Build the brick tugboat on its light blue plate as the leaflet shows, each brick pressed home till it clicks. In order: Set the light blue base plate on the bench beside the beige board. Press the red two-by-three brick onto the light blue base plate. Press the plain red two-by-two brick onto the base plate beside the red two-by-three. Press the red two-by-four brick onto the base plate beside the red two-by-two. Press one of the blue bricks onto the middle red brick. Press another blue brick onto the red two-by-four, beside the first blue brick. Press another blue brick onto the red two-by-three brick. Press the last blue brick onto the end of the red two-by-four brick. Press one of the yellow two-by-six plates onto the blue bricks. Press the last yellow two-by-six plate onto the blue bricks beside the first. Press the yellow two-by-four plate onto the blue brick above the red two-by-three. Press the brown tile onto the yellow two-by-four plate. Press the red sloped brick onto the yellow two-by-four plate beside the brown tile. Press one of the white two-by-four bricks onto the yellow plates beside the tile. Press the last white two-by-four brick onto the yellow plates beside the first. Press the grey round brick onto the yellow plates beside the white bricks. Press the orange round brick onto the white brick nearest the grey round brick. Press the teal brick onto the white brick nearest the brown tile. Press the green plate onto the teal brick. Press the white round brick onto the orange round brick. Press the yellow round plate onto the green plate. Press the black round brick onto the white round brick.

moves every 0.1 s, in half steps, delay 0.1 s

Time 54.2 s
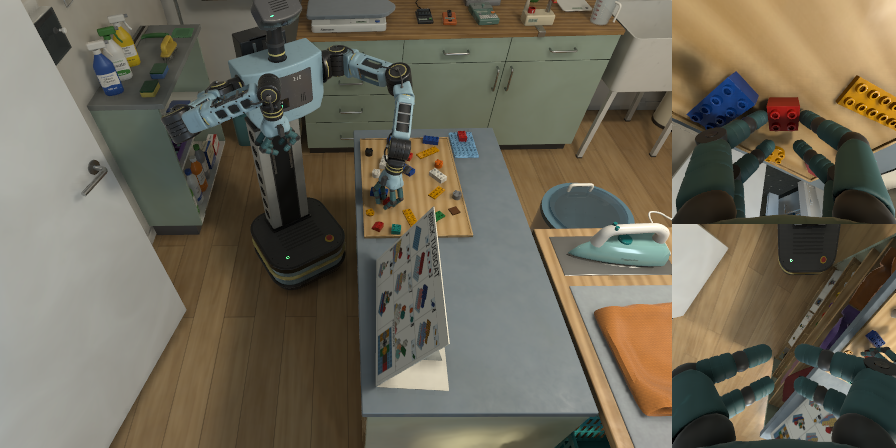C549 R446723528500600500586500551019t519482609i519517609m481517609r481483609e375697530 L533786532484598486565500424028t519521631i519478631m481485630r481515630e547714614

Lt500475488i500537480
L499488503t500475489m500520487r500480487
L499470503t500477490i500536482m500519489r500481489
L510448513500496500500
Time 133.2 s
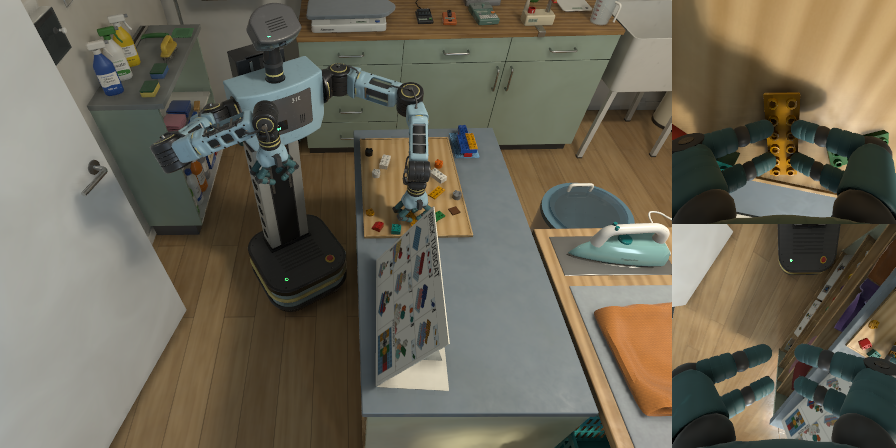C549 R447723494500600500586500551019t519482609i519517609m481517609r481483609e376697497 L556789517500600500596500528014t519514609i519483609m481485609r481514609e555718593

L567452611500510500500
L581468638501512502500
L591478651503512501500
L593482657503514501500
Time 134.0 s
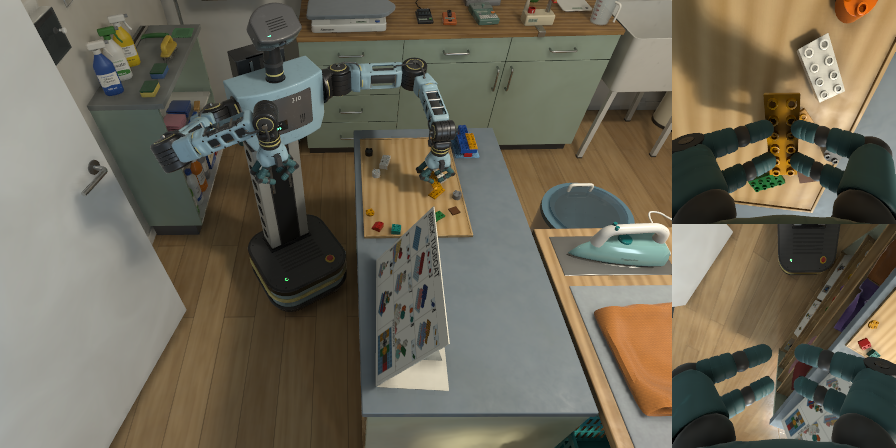C549 R447723495500600500586500551019t519482609i519517609m481517609r481483609e376697497 L582780558500600499599500516014t519514609i519483609m481485609r481514609e560716634

L594484659503514501500
L594484659503514501500
L594484659502512499500
L592486660502512499500
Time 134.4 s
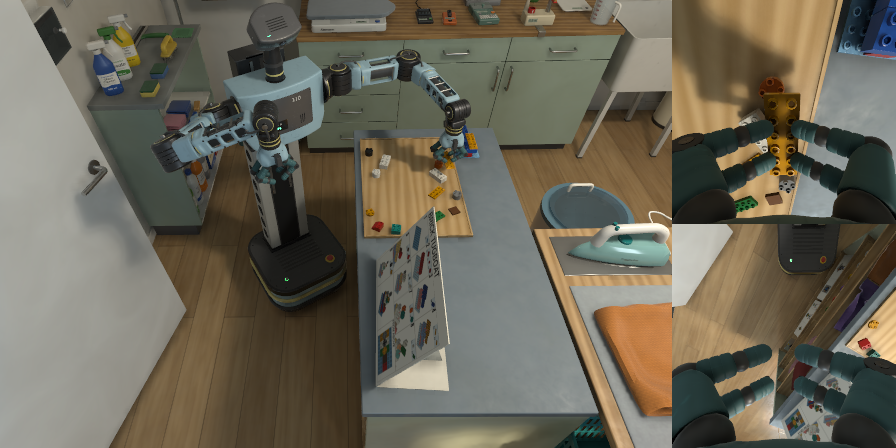C549 R447723495500600500586500551019t519482609i519517609m481517609r481483609e376697497 L596777580499600499600501509014t519514609i519483609m481485609r481514609e557717646

L586488649502512499500
L575494634502512499500
L557506602
L538516569503506497500
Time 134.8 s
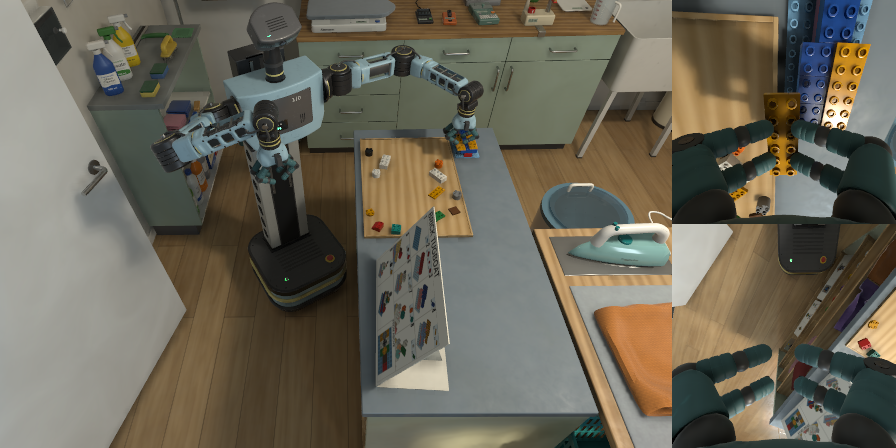C549 R447723495500600500586500551019t519482609i519517609m481517609r481483609e376697497 L611776603499600499600501502014t519514609i519483609m481485609r481514609e553717654

L521516539
hold
hold
hold
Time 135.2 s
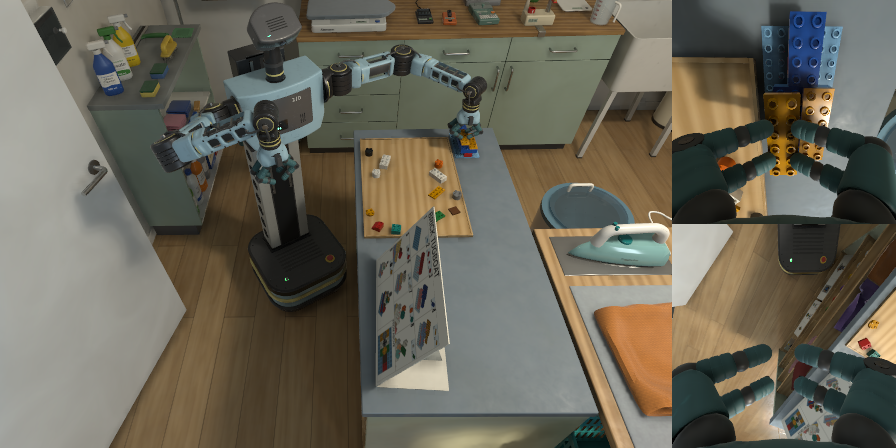C549 R447723495500600500586500551019t519482609i519517609m481517609r481483609e376697497 L616778612500600500600500500014t519514609i519483609m481485609r481514609e553717655

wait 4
L496498500
hold
L496496500
hold
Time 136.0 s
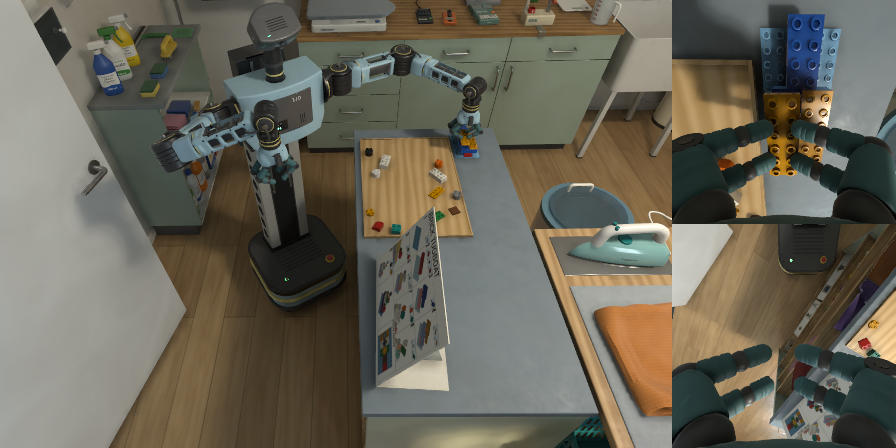C549 R447723495500600500586500551019t519482609i519517609m481517609r481483609e376697497 L616778612500600500600500500014t519514609i519483609m481485609r481514609e552717655

hold
hold
L498506501498502501500
L500516500498504501500
L500520500
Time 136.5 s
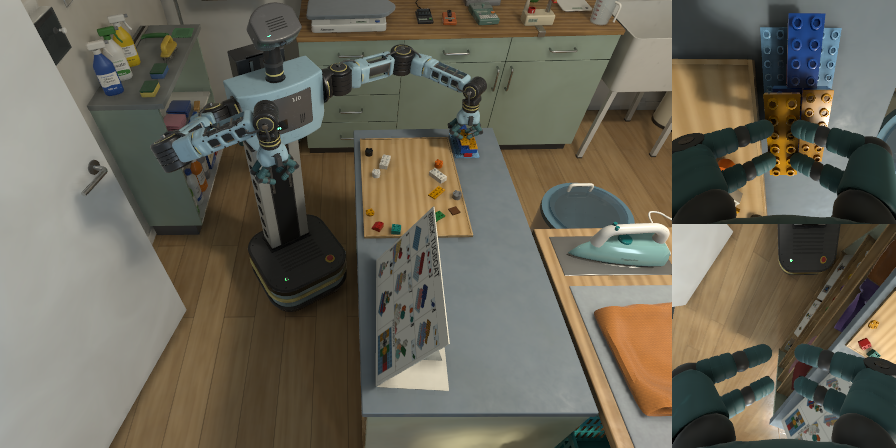C549 R447723495500600500586500551019t519482609i519517609m481517609r481483609e376697497 L616779612500600500600500499014t519514609i519483609m481485609r481514609e552717655

L500520500
L500514500
L502508499
L502504499
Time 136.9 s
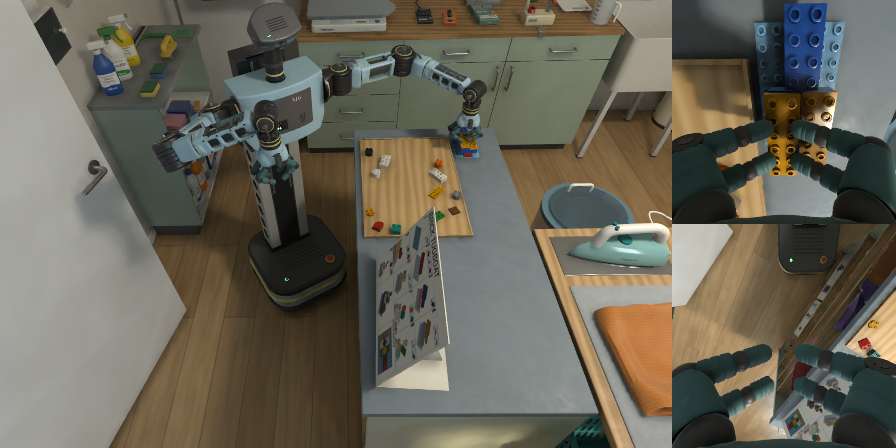C549 R447723495500600500586500551019t519482609i519517609m481517609r481483609e376697497 L617782612499600500600501498014t519514609i519483609m481485609r481514609e553718654

L500506500
L498510501
L498516501
L498524501
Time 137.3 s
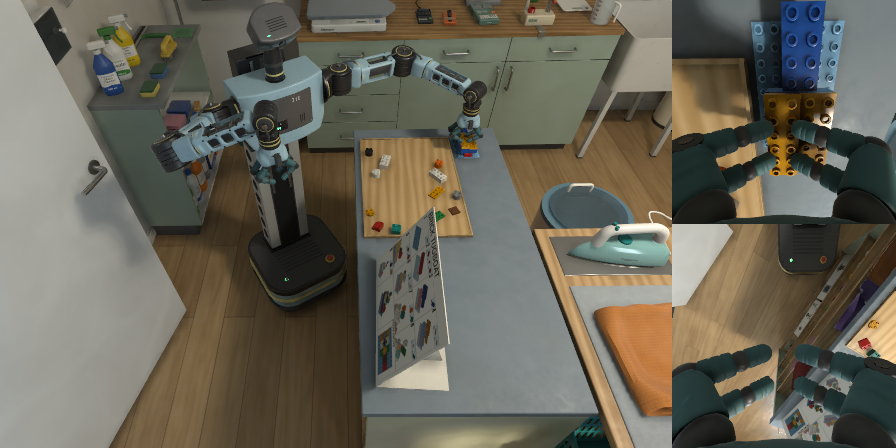C549 R446723495500600500586500551019t519482609i519517609m481517609r481483609e376697497 L617783612500600500600500498014t519514609i519483608m481485609r481514609e553718653

L498528501
L498524501
L498518501
L499512503
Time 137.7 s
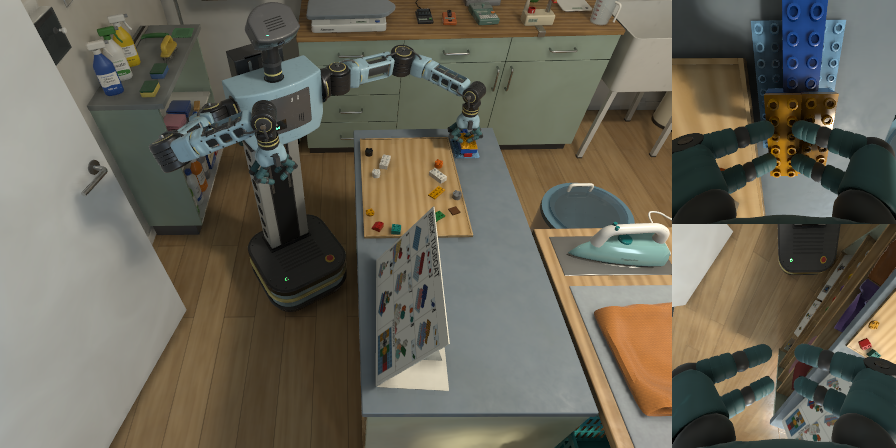C549 R446723495500600500586500551019t519482609i519517609m481517609r481483609e376697497 L617783612500600499600500498015t519514608i519484607m481485608r481515608e554718653

L499506503
L499504503
hold
hold
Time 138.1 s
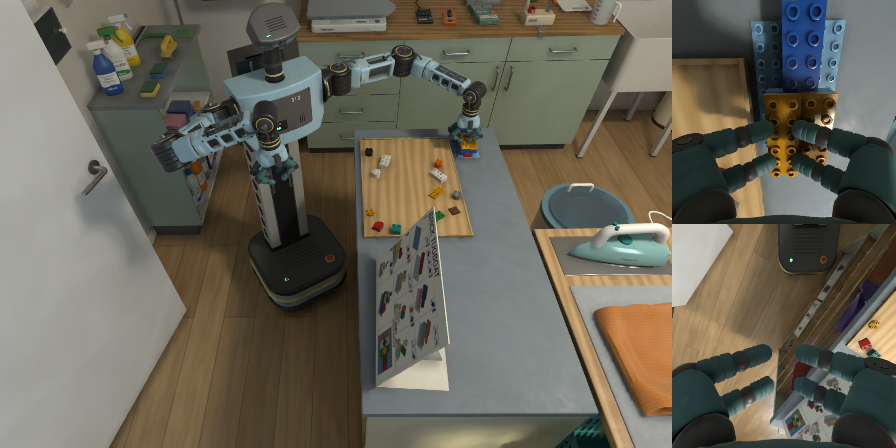C549 R447724495500600500586500551019t519482609i519517609m481517609r481483609e376698497 L617783612500600500600500498015t519514608i519484608m481485608r481515608e553718653

L498506501
hold
hold
L498500501
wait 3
